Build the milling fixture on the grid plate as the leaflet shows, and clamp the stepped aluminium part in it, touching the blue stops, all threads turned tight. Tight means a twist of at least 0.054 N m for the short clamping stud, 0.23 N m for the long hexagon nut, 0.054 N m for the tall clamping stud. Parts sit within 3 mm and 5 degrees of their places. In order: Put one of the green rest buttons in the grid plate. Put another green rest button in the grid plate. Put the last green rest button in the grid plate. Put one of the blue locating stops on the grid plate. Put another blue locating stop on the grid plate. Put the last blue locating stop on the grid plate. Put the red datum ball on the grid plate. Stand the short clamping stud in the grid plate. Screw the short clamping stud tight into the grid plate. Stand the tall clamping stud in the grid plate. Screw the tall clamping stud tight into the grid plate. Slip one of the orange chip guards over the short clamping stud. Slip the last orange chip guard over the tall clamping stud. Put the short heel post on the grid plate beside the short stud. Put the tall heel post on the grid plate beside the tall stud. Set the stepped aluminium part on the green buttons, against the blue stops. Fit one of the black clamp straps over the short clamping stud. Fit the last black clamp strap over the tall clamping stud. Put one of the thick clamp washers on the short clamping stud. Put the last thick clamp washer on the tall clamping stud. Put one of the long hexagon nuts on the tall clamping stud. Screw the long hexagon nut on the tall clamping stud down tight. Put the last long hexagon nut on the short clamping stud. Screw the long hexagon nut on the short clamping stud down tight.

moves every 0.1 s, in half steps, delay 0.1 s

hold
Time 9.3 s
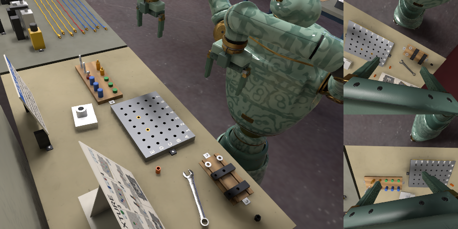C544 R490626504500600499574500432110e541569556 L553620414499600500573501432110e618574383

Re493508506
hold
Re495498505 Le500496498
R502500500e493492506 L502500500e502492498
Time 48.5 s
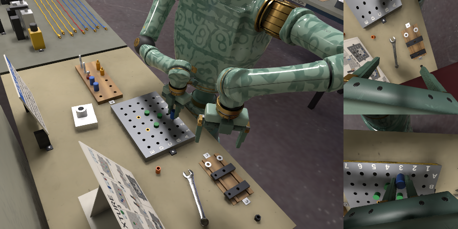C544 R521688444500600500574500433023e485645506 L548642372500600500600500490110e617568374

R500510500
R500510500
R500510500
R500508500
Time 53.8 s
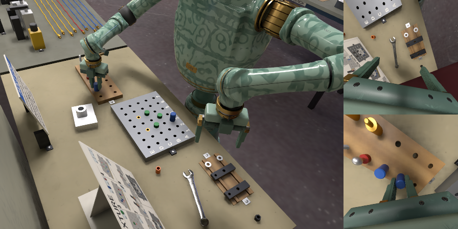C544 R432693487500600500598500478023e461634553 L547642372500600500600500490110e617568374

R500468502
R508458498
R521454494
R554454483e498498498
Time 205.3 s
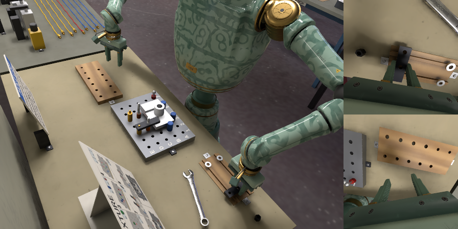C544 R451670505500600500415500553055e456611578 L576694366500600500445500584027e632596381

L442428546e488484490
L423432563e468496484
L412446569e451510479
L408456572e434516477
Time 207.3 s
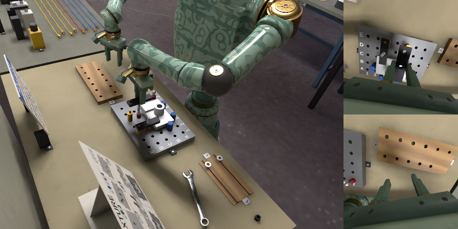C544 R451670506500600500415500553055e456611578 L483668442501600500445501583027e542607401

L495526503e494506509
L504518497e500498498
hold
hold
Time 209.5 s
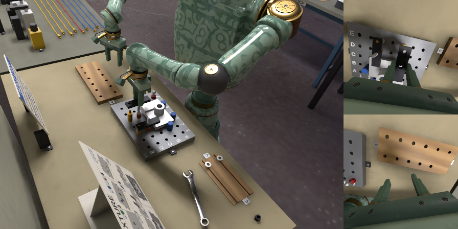C544 R451670506500600500415500553055e456611578 L483673444500600500445500584027e541608402

L500508500
hold
hold
hold
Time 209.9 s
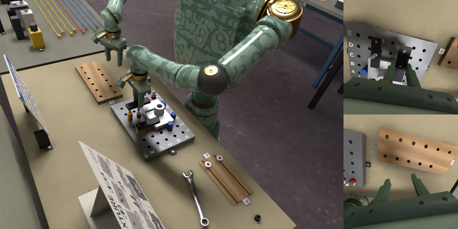C544 R451670505500600500415500553055e456611578 L483675444500600500445500584027e542609402

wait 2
L502510500
L502524500
L500526502
L500522502
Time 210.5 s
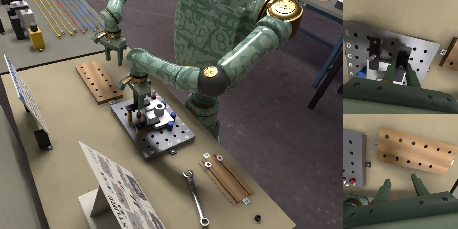C544 R451670505500600500415500553055e456611578 L483680444500600500445500583027e542611403

L500520502
L502516500
L502508500
L502502500500500500511
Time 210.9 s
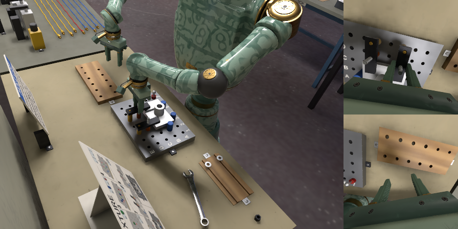C544 R451670505500600500415500553055e456611578 L483683444500600500445500583027e542613404

hold
hold
L500500500
hold
hold
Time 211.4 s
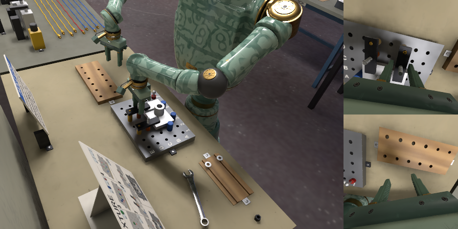C544 R451670506500600500415500553055e456611578 L483683444500600500445500584038e542613404

L500482500
L500464500
L502452500
L505448497
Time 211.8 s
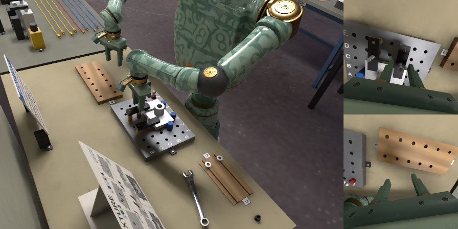C544 R451670506500600500415500553055e456611578 L483676444500600500445500584038e542610402

L527456482500506500500
L552470463500518500503
L578486443502538498500
L596498430502554498500
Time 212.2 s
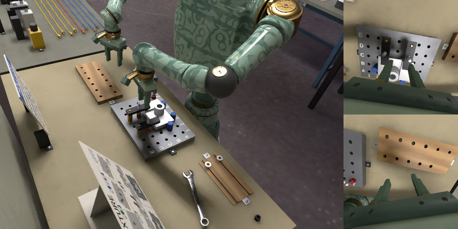C544 R451670506500600500415500553055e456611578 L494669437500600500458500591041e550604391

L605504424500566498500
L605510426500574498500e601476437
L602516428502578498500
L600520431502578498500
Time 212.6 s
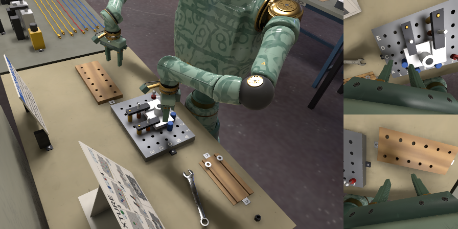C544 R451670506500600500415500553055e456611578 L518672418499600500518500598041e571599377

L598524431502578498500
L598528431502578498500
L598534431500572500500
L598542431500566500500
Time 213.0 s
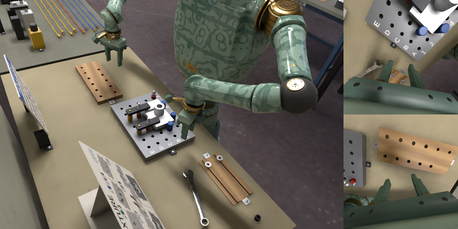C544 R451670505500600500415500553055e456611578 L539679403499600500568501573041e594593372

L591552437500554498500
L579562445500538498500
L554558463500520500500
L527546482
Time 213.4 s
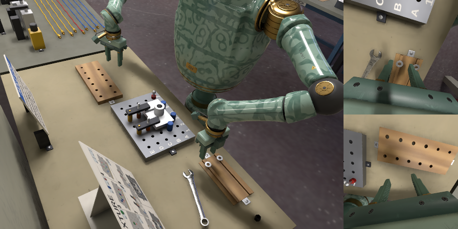C544 R451670505500600500415500553055e456611578 L553690393500600500584500555041e609593373

L509524494
hold
hold
hold
L500500500
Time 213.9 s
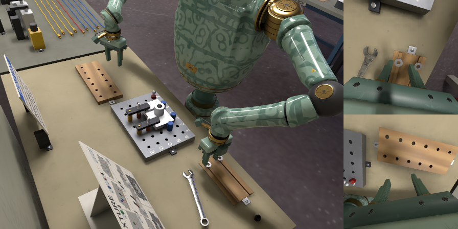C544 R451670505500600500415500553055e456611578 L554694392500600500584501555041e609595373

hold
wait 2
L495506497
L493516493
L494520493
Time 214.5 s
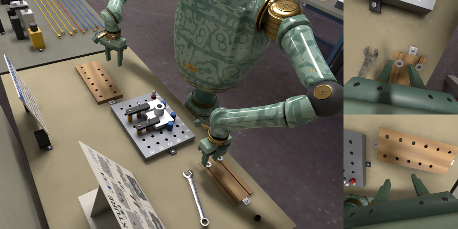C544 R451670505500600500415500553055e456611578 L553696391500600500584500555041e607596373

L498520498
L500512500
hold
hold
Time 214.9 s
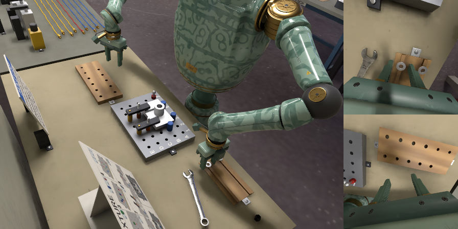C544 R451670505500600500415500553055e456611578 L553698391500600500584501555041e606597373

L500500500500500500478
hold
hold
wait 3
L498480502
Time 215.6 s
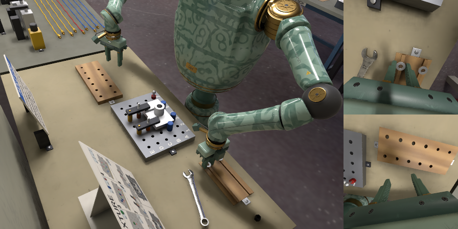C544 R451670505500600500415500553055e456611578 L553698391500600500583500555024e606597373

L493460506500506500500
L473438518502526498500
L447424531502548498500e453456487
L428428539500564500500
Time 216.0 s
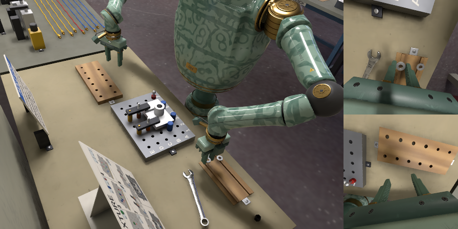C544 R451670505500600500415500553055e456611578 L549688393500600500590500543024e603591371

L421442545500572500500
L422456547502574500500
L422464547502574500500
L422470547500572500500
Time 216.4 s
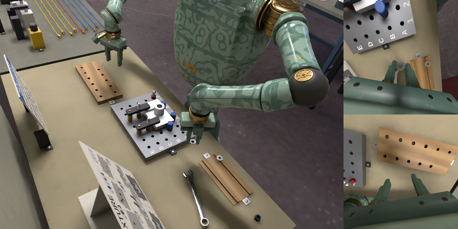C544 R451670505500600500415500553055e456611578 L532676403500600500600500490024e583584372

L420472547500572500500
L414476550502574500500
L411482553502572502500
L405488556500566502500
